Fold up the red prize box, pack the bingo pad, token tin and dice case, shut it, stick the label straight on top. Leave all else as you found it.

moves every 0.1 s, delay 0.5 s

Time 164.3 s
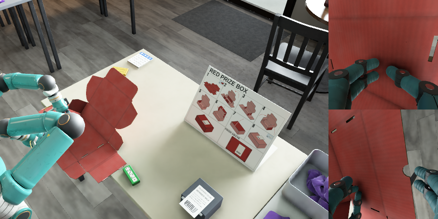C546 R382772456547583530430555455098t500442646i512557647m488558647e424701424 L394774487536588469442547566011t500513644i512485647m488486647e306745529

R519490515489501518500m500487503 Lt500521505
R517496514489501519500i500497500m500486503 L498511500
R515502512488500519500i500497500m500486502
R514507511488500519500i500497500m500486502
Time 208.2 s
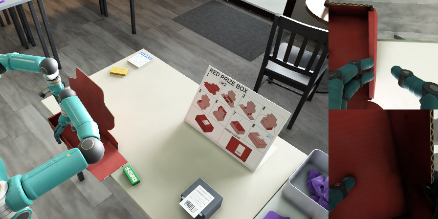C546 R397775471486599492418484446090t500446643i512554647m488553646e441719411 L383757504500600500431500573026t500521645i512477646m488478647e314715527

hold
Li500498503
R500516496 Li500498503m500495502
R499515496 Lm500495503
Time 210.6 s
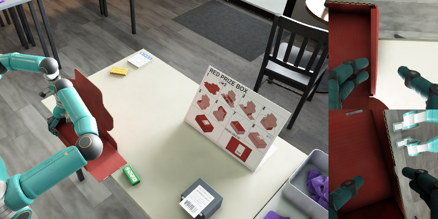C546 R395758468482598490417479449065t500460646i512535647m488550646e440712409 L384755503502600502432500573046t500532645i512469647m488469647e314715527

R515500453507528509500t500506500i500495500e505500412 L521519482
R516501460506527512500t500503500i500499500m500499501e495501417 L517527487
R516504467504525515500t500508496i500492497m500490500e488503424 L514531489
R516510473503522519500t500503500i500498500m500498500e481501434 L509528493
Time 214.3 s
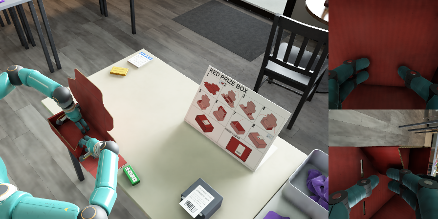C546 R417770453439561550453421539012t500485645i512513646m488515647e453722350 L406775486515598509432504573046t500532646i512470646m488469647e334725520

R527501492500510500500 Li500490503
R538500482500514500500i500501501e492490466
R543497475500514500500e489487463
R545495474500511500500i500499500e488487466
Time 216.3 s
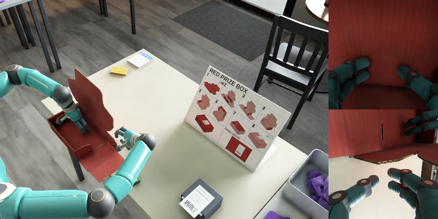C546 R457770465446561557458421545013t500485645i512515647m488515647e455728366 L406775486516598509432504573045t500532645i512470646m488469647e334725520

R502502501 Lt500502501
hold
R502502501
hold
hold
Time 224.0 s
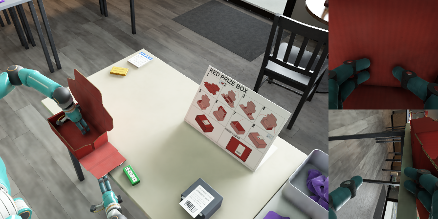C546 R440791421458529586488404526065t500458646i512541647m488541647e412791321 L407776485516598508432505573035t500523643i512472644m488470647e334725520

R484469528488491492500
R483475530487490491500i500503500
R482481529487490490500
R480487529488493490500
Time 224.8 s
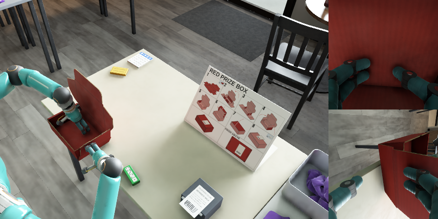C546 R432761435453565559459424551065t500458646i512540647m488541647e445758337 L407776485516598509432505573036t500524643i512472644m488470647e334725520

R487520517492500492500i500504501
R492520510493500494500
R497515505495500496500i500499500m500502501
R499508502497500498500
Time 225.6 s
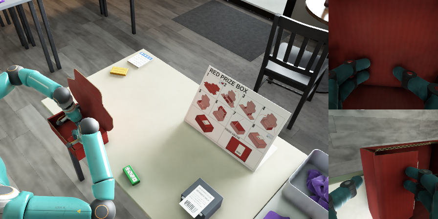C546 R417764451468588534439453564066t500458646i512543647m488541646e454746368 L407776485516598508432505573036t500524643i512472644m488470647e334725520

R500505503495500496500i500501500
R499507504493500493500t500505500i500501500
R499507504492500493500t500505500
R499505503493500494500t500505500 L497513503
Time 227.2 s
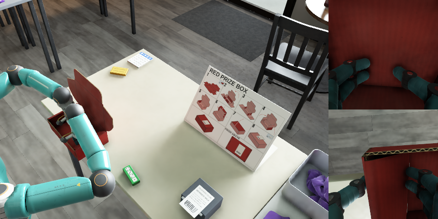C546 R417772452499600502432497573052t500474646i512543646m488543647e452731388 L407776485516598509432505573036t500524643i512472644m488470647e334725520

R503502498t500504500m500497500
R503502498t500504500i500496500m500496500
R503502499
R502501499t500503500i500495500m500496500
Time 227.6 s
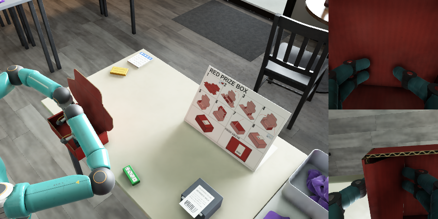C546 R418774451500600500432500573042t500477644i512537646m488537646e452730387 L407776485516598509432505573036t500524643i512471644m488470647e334725520

R502500500t500503499i500495499m500495499
Ri500495499
Rt500503499i500494499m500495499
Rm500495500
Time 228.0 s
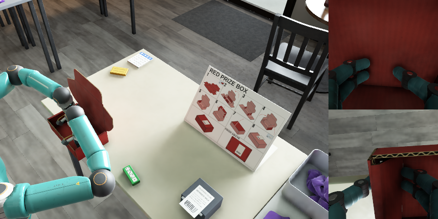C546 R419775450500600501432500573037t500481644i512535646m488536646e453730386 L407776485516598508432505573036t500524643i512471644m488470647e334725520

R501499500t500504499i500494499m500495500
R501498500t500505498i500494499m500494499
R501497500t500506498i500494499m500494499
R502498500t500507498i500493499m500493499
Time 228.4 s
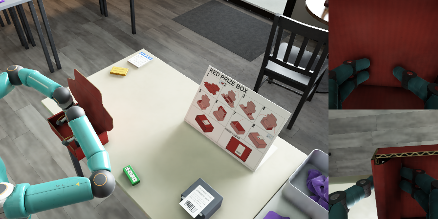C546 R419775450500600500432500573031t500485644i512533646m488533646e453731385 L407776485516598508432505573036t500524643i512471644m488470647e334725520

R502499500t500507498i500493499
Rt500508498i500492499m500493499
Rt500508497i500491498m500491498
Rt500509496i500490498m500490498
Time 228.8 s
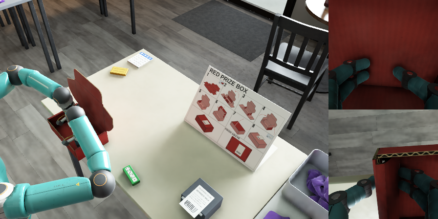C546 R419774450500600500432500573027t500486644i512531646m488531646e453730385 L407776485516598508432505573036t500524643i512471644m488470647e334725520

Rt500511496i500489498m500489498
Rt500512495i500489498
Rt500513494i500489497m500489497
Rt500514494i500487497m500488497
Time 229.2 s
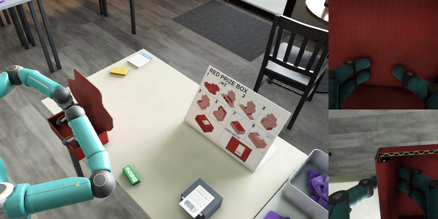C546 R420774449500600501432500573023t500489644i512529646m488529646e453730385 L407776485516598508432505573036t500524643i512471644m488470647e334725520

R500499501m500487497
Rt500515493i500486497m500486497
Rt500516492i500485496m500485496
Rt500517491i500484496m500485496
Rt500518490m500484495
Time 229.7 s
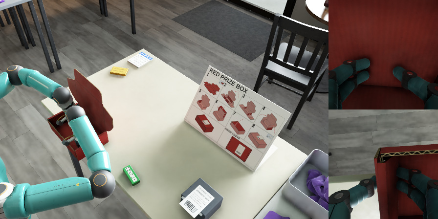C546 R420774449500600500432500573021t500489644i512527646m488527646e453730385 L407776485516598509432505573036t500524643i512471644m488470647e334725520

hold
Rt500520490i500483495m500484495
hold
Rt500522489i500484495m500484495
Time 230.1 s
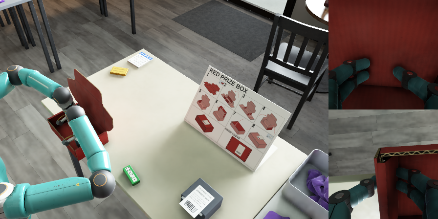C546 R420774449500600500432500573020t500489644i512526646m488527646e453730385 L407776485516598508432505573036t500524643i512471644m488470647e334725520

Rt500522488i500484495m500484495
Rt500522488i500484495m500484495
Rt500522488i500484495m500484495
Rt500521487i500486495m500486495
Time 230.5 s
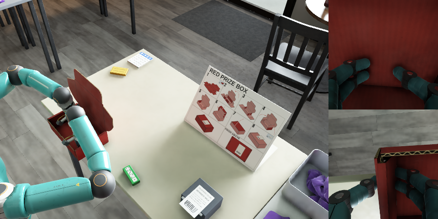C546 R420774449500600500432500573017t500490644i512524646m488524646e453730385 L407776485516598509432505573036t500524643i512472644m488470647e334725520

Ri500486495
R500500502t500522487
R501503501
R501506501
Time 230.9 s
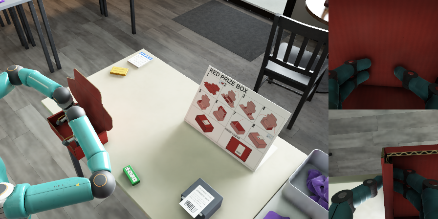C546 R420774449500600500432500573004t500496642i512517645m488517645e453730384 L407776485516598509432504573037t500526643i512474644m488470647e334725520

R501508501
R501510501
R501512501
R501513501t500520488i500483494m500484494
R501514502
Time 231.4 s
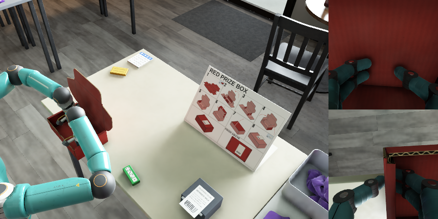C546 R420774449500600500432500573003t500497643i512517645m488517645e453730384 L407776485516598509432504573037t500526643i512474644m488470647e334725520

R501514502498500500500 L498514502
hold
hold
hold
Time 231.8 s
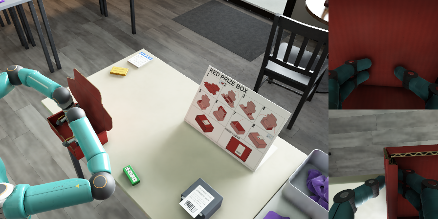C546 R420775449500600501432499573003t500497642i512518645m488518645e453731383 L407776485516598509432504573037t500526643i512474644m488470647e334725520

R501512501 L498496502
R501509501 L498478502
R501507501 L499462500t500503501i500497501m500499500
R501505501 L496457496e500475497
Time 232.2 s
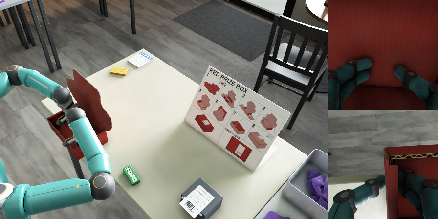C546 R420775449500600502432499573003t500498642i512518645m488518645e453731383 L407776485516598509432504573037t500526643i512474644m488470647e334725520

R500503501e500503502 L493457493e498474497
R500501501e500499502 L491462492e499478498
L493477494t500501500e499488498
Le500496499
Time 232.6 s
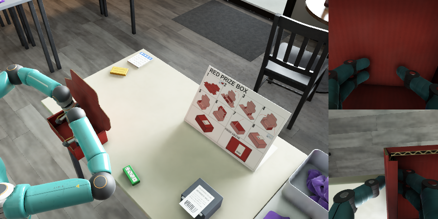C546 R420775449500600501432499573003t500498642i512518645m488518645e453731383 L406772486515598509432503573043t500530645i512470646m488470647e334723520

hold
hold
R500501500
hold
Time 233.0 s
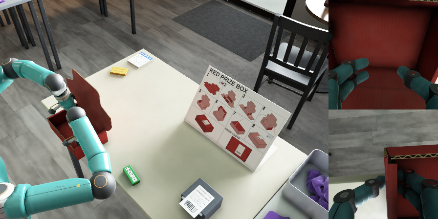C546 R420774449500600500432500573003t500498642i512518645m488518645e453731384 L403754483515598510432503573045t500531645i512469646m488469647e334713518

L499500500
L499499499
hold
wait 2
L491495501498500501500t500496500i500505500m500505500
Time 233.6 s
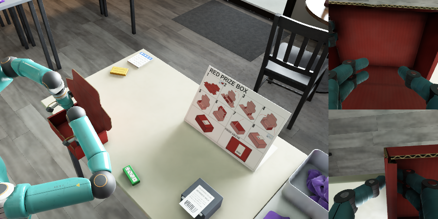C546 R420774449500600500432500573003t500498643i512518645m488518645e453730384 L402752482515598510432503573046t500532645i512469646m488469647e334712518

L480489503497500502500
R501501501 L468484507495500502500t500496500m500505500
R503501503 L460481510494500503500t500499500i500500501m500501500e466490514
R506501505 L456481514494500504500t500493499i500505499m500505499e457484514
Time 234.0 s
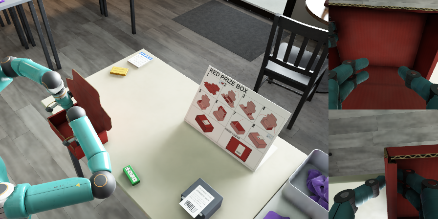C546 R420774449500600500432500573003t500498643i512518645m488518645e453730384 L402752482515598510432503573046t500532645i512469646m488469647e334712518

R508502507500501500500 L455484516493501504500t500497500i500502500m500502500e454486512
R510502509 L455490520494500504500t500493499i500506499m500506499
R511501511 L456495523495500504500t500501500i500499500m500499500
R513502512 L456498525498500504500t500502501i500499501
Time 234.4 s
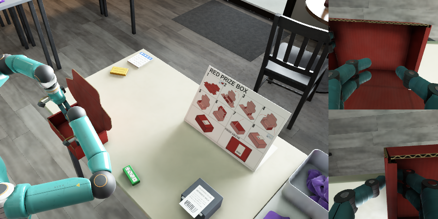C546 R420774449500600500432500573003t500498643i512518645m488518645e453730384 L392746484512599504432505573038t500528645i512473646m488474646e328711521

R513502512500501499500 L457499526501499503500m500498501
R512502511500502499500 L458500527502499503500
R512502511 L458501529
R513502511499502500500 L459502530501500502500
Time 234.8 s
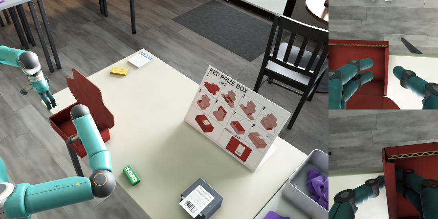C546 R424774452499600500432499574003t500498643i512518645m488519645e453730385 L372740491508600496432508573029t500523645i512477646m488478646e308706527

R513502511t500519488m500481493 L459502531502499502500
R513502511 L460502531502499503500
R513502511 L463502531
R510502509 L470502526501500502500
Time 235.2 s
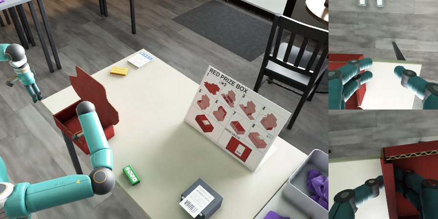C546 R428774457500600500433500574003t500498643i512517645m488519645e452730388 L353740502504600496431505572034t500526646i512475647m488475647e287707528

R508502507500502499500 L479501519502500501500
L489501511
hold
R501502500500500500500
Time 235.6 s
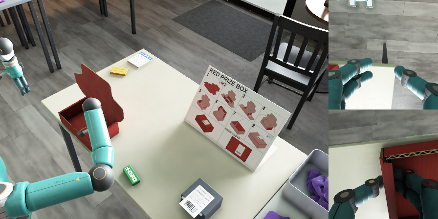C546 R433774462500600500434500575003t500498643i512517645m488519645e451730391 L335741515501600498431502572034t500526646i512475647m488476647e267707524

hold
hold
R500500500500500500500
hold
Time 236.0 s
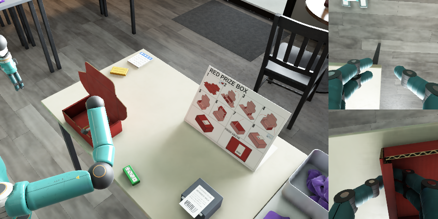C546 R436774464500600500435500576003t500498643i512517645m488519645e451730393 L327741522501600500431500572034t500526646i512475647m488476647e256707519

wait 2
Rt500517490i500486495m500484494
R500501500t500507496i500494498m500493498
R500501500499501500500t500499500i500501500m500501500
Rt500498500i500502500m500502500
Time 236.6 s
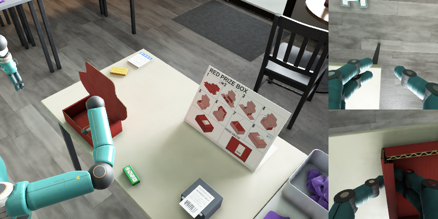C546 R436774464500600501434499575003t500498643i512517646m488519645e451730393 L328741522500600500431500572034t500526646i512475647m488476647e256707519

Rt500497500i500503500m500503500
Rt500496500i500504500m500503500
R500501500t500480501i500511500m500511500
Rt500479502i500511501m500513501
Rt500482502i500507501m500508501
Ri500501500m500501500
Ri500498500m500496500
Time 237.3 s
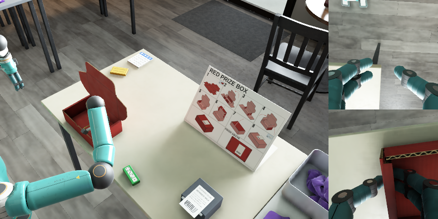C546 R436774464500600500435500576008t500495643i512520646m488522645e450730393 L328741522500600500431500572034t500526646i512475647m488476647e256707519

Rm500495500
R500498500t500499500
R500488500
R500476500e499478502
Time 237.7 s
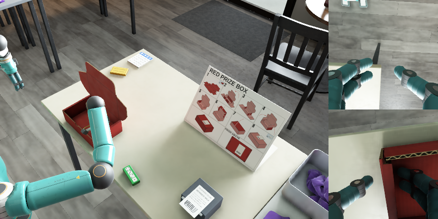C546 R436775464500600500435500576040t500474645i512530647m488533646e450731393 L328741522500600500431500572034t500526646i512475647m488476647e256707519

R500463500e498465501
R500454499e497461499
R501453492500499500500e496460494
R502457483500498500500e498464484
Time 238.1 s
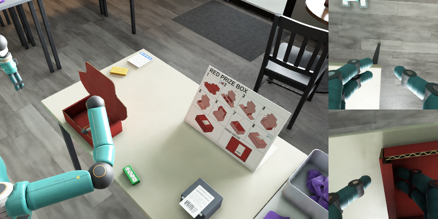C546 R436774464500600500435500576039t500472645i512528646m488528646e450730393 L328741522500600500431500572034t500526646i512475647m488476647e256707519

R504469470500498500500e501470470
R507481458
R508489451500499500500
R508491450500498500500
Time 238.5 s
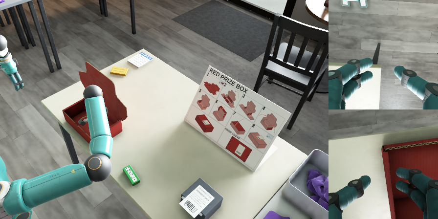C546 R436760464500600500435500576039t500471645i512528646m488528646e450718393 L328741522500600500431500572034t500526646i512475647m488476647e256706519

R507493450
R507495450499499500500
R508496450499499500500e493496450
R508496449
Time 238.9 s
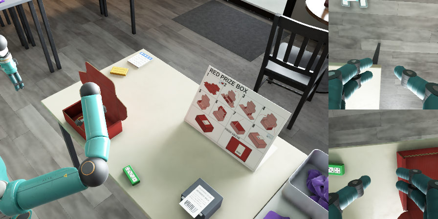C546 R438745449500600500433500574039t500471645i512528646m488528646e450706381 L328741522500600500431500572034t500526646i512475647m488476647e256707519

R507497450
R507499451499499500500
R507499458
R505499468
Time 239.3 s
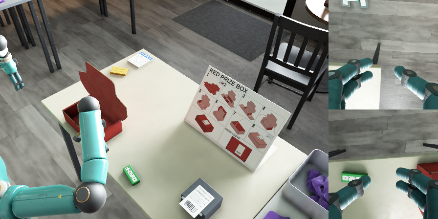C546 R442743428500600500431500573039t500471645i512528646m488528646e451706360 L328741522500600500431500572034t500526646i512475647m488476647e256707519

R502500483
R501500494
hold
hold
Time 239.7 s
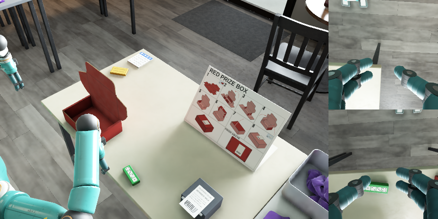C546 R445742406500600500431500572039t500471645i512528646m488528646e446705338 L328741522501600500431500572034t500526646i512475647m488476647e256707519

hold
hold
hold
R500500500
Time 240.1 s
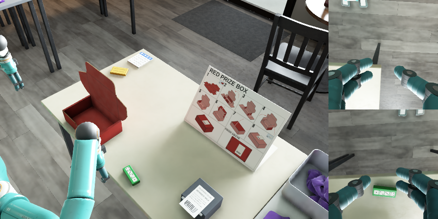C546 R446741400500600500430500572039t500471645i512528646m488528646e442705329 L328741522500600500431500572034t500526646i512475647m488476647e256707519

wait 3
B500502500
B501504499
B501506498
R500500500 B501508497
B502510497
B502513496
B503515495
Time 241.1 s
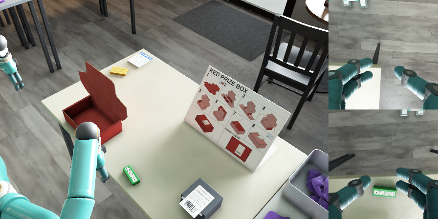C546 R446741400500600500431500572039t500471645i512528646m488528646e442705330 L327741522500600500431500572034t500526646i512475647m488476647e256707519

B503517495
B503519495
B503521494
B504522493
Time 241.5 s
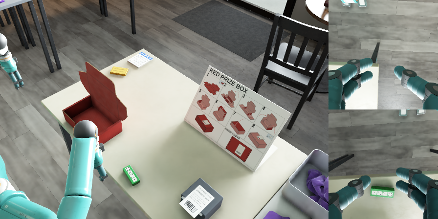C546 R444741402500600500431500573039t500471645i512528646m488528646e440705331 L326741525500600500431500573034t500526646i512475647m488476647e255707522

B505524492
B505526492
B505528491
B505530491
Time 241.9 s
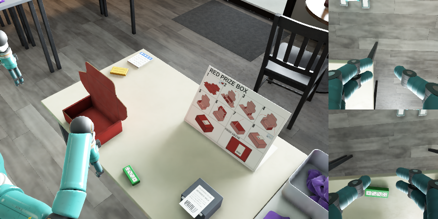C546 R440741406500600500432500574039t500471645i512528646m488528646e435705336 L324741531500600500432500574034t500526646i512475647m488476647e253707529

B505531491
B506532490
B506534489
B506535489
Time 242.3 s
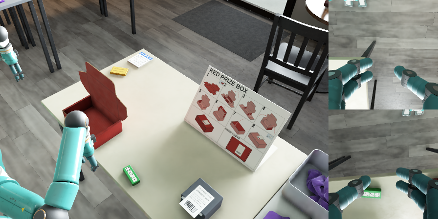C546 R434742413500600500434500575039t500471645i512528646m488528646e428705342 L322741540500600500434500575034t500526646i512475647m488476647e251707539

B506536489
B507537489
B507538489
B507539488
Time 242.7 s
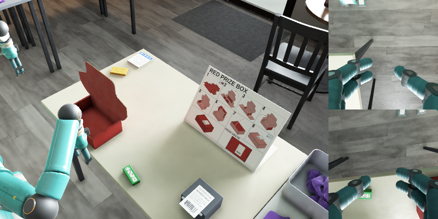C546 R427741421500600500436500577039t500471645i512528646m488528646e419705350 L318741551500600500436500577034t500526646i512475647m488476647e247707552

B507539488
B507540488
B507540488
B508541487
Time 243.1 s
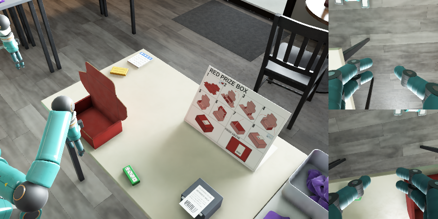C546 R419741430500600500439500579039t500471645i512528646m488528646e408705359 L315741565500600500439500579034t500526646i512475647m488476647e244707568

B508541487
B507541488
B507541488
B507541488
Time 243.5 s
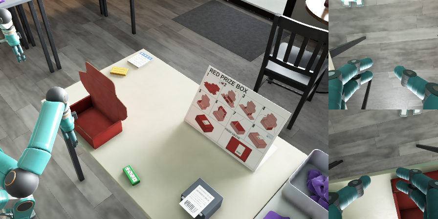C546 R411741441500600500442500581039t500471645i512528646m488528646e398705370 L311741579500600500442500581034t500526646i512475647m488476647e241707585

B507540487
B507539488
B507539488
B507539488
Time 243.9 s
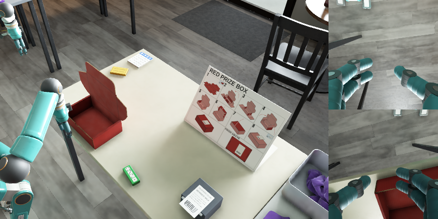C546 R403741453500600500445500583039t500471645i512528646m488528646e387705382 L309741594500600500445500583034t500526646i512475647m488476647e239707602

B507538488
B507537489
B507536489
B506535489
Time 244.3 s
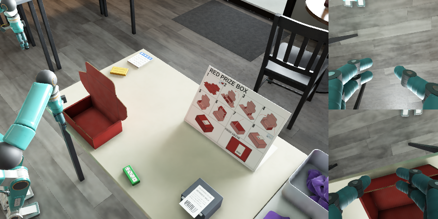C546 R396741464500600500448500585039t500471645i512528646m488528646e377705394 L307741609500600500448500585034t500526646i512475647m488476647e237707620

B506533490
B506532491
B505530491
B505529491
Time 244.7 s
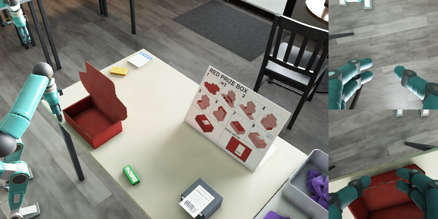C546 R390741474500600500451500587039t500471645i512528646m488528646e368705406 L305741621500600500451500587034t500526646i512475647m488476647e236707636

B505528491
B505526492
B504524493
B504522493
